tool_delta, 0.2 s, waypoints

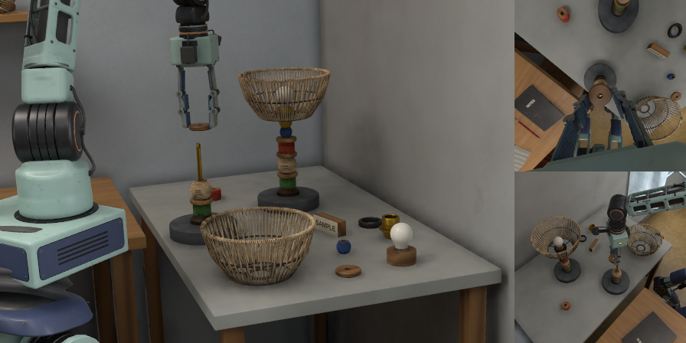R -145 338 1901, 1 100 -1, 96 -1 -26, 50. Base. Camera 1350, -1 24 97, 100 4 0

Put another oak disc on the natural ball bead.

R485498509500500500490 B500500500
